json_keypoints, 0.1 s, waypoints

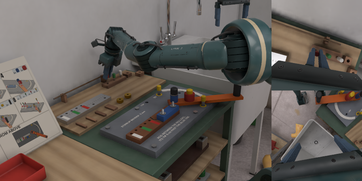R 481 2 264, 0 0 -100, 0 100 0, 110. L 641 507 40, 25 21 -95, 68 -74 2, 12. Base. Camera -681 700 581, 88 -21 -42, -26 -97 -5
{"right": {"points": [480.5, 1.5, 384.5, 480.5, -63.4, 264.4, 480.5, 66.6, 264.5]}, "left": {"points": [611.3, 481.7, 153.9, 652.3, 495.0, 40.7, 630.4, 518.7, 40.2]}, "base": [0.0, 0.0, 0.000]}

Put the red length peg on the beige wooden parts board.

{"right": {"points": [480.6, 1.3, 384.6, 480.6, -63.7, 264.5, 480.6, 66.3, 264.6]}, "left": {"points": [611.5, 481.0, 139.8, 648.3, 499.4, 26.6, 634.4, 514.3, 26.3]}, "base": [0.2, 0.5, -0.001]}
